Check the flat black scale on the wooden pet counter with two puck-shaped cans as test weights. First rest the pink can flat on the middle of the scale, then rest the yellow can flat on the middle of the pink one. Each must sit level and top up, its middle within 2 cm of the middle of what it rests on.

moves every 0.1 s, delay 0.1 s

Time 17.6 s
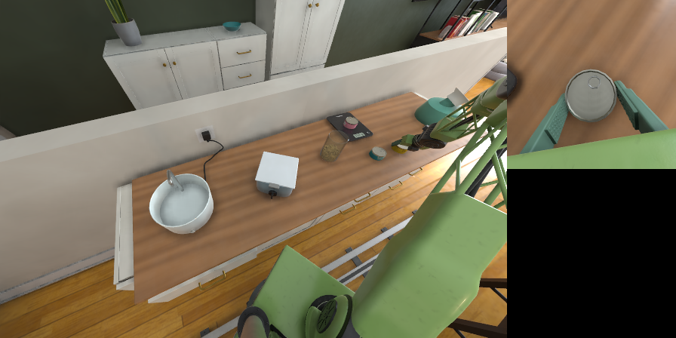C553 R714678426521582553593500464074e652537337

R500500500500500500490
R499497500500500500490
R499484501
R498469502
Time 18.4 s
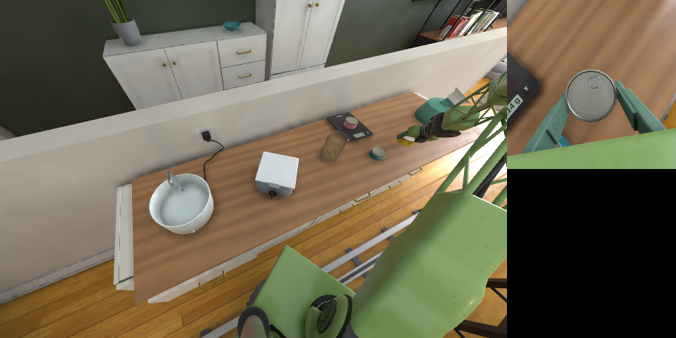C553 R712661427520582554594500465074e646526333

R463479531500495500500
R459491534500495500500
R457498537500494500500
R456499537501494500500
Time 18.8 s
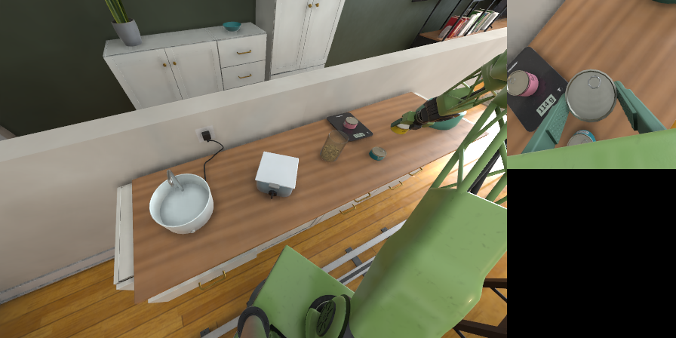C553 R698651439516582555596500472074e636521336

R456500536501495500500
R456503535500495501500
R458506534500496500500
R462508531500497500500
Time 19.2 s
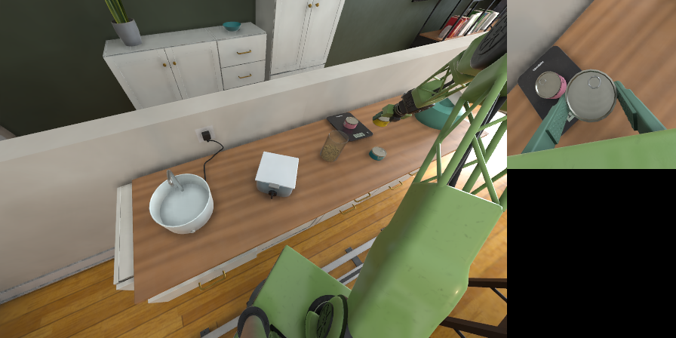C553 R679651455512582556598500480074e626523345

R469509525
R479508518
R489505510
R496502503
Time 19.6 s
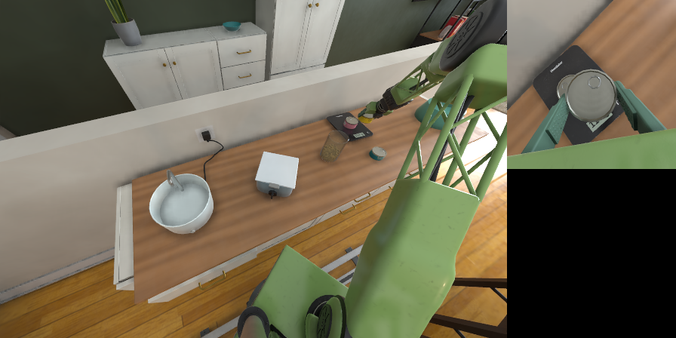C553 R666655466510582556598500482074e619527352

hold
hold
R491502507
R482504514
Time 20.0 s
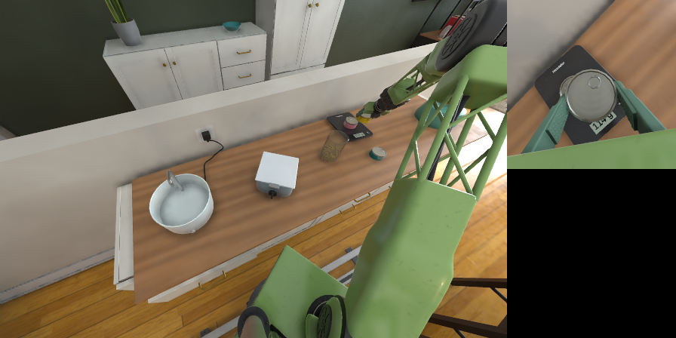C553 R665656466510582556598500482074e618528353

R477507518
R480509516
R487511511
R494512505
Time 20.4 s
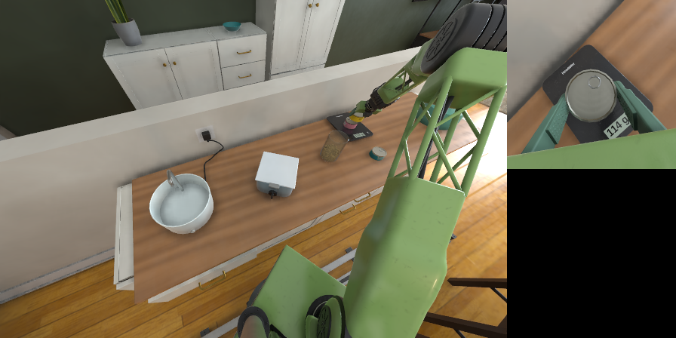C553 R656658473510582556598500482074e613531358

R499509501
R500507500
R500504500
hold
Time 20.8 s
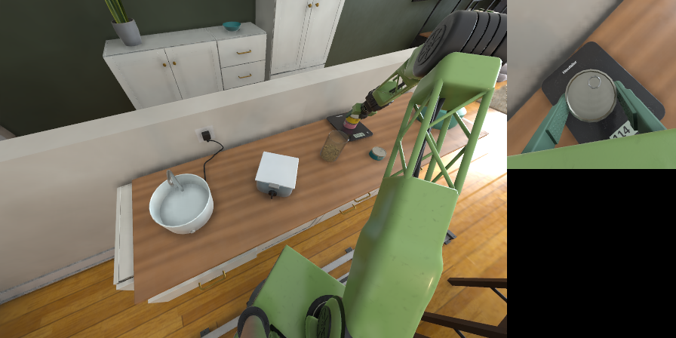C553 R655663474510582556598500482074e613534360

hold
R500502500500500500521
hold
hold
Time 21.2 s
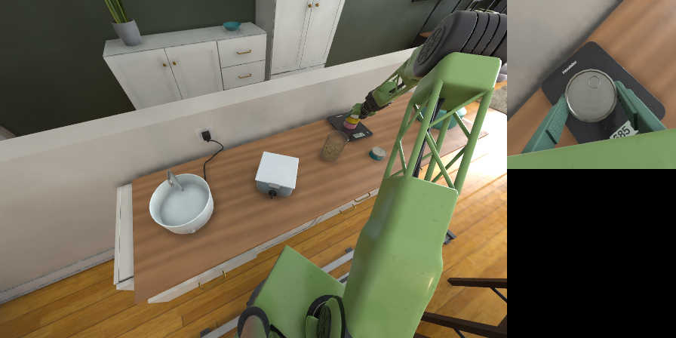C553 R655663474510582556598500482078e613534360

hold
hold
hold
R500493498500500500509
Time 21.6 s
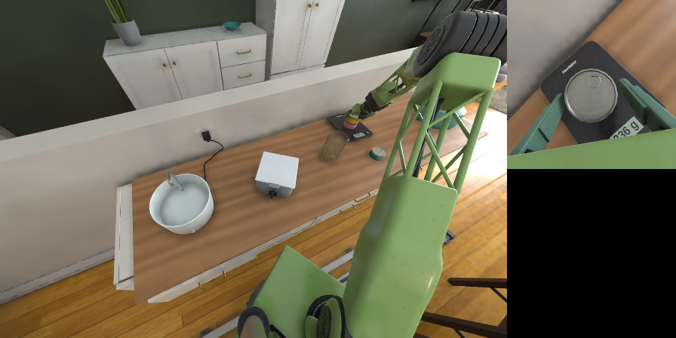C553 R655663474510582556598500482095e613534360

R499482494
R498469489
R497462484
R497460480
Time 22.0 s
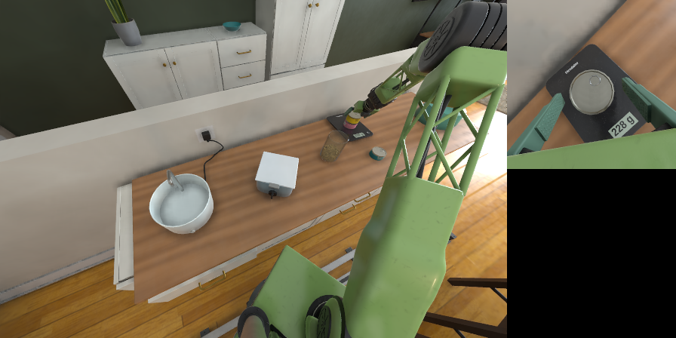C553 R654656472510582557598500482104e612528356

R496462478
R496468480
R497475485
R498484490
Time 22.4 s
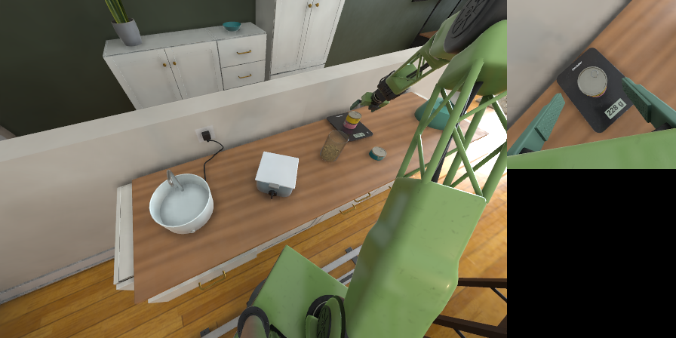C553 R653640463510582557598500482104e609515346

hold
hold
hold
R500500500
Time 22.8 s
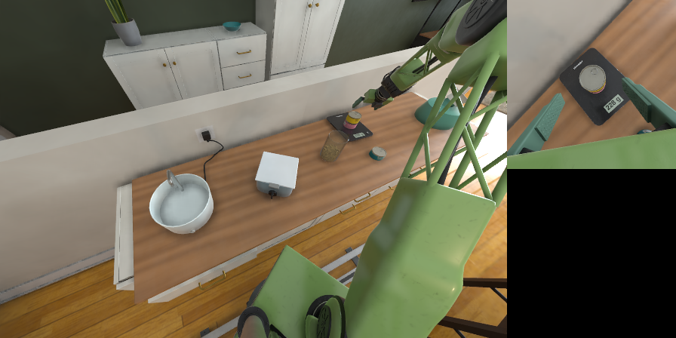C553 R652636461510582556598500482104e608512343

hold
hold
hold
hold
